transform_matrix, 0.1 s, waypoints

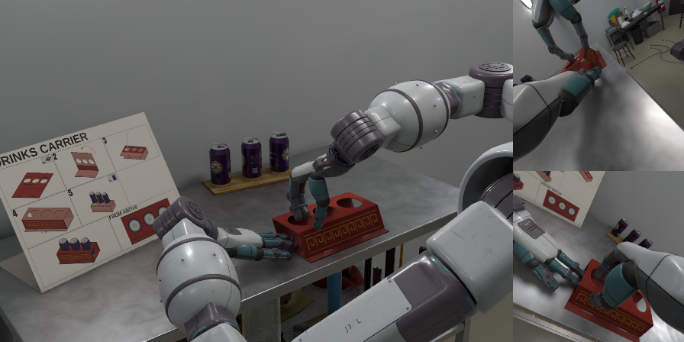R 645 210 881, 2 1 -100, 100 9 2, 38, tips 21 29 153, 30 87 154, 6 88 155. L 654 358 756, 4 -21 -98, -13 97 -21, 38, tips 73 -128 92, 38 -180 116, 7 -194 121. Base. Camera -443 970 1530, 80 -46 -37, -51 -86 -2
right matrix: -0.087 0.996 0.024 0.645 0.996 0.087 0.007 0.210 0.004 0.025 -1.000 0.881; gripper: 0.038; thumb: 0.021 0.029 0.153; index: 0.030 0.087 0.154; middle: 0.006 0.088 0.155
left matrix: -0.991 -0.132 0.035 0.654 -0.137 0.968 -0.211 0.358 -0.006 -0.214 -0.977 0.756; gripper: 0.038; thumb: 0.073 -0.128 0.092; index: 0.038 -0.180 0.116; middle: 0.007 -0.194 0.121
base: 0.000 0.000 0.000

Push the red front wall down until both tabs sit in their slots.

right matrix: -0.096 0.995 0.036 0.645 0.995 0.096 0.002 0.210 -0.001 0.036 -0.999 0.866; gripper: 0.037; thumb: 0.022 0.028 0.153; index: 0.030 0.087 0.155
left matrix: -0.992 -0.128 -0.006 0.652 -0.127 0.989 -0.080 0.360 0.016 -0.078 -0.997 0.736; gripper: 0.023; index: 0.037 -0.171 0.126; middle: 0.007 -0.158 0.152
base: 0.000 0.000 0.001
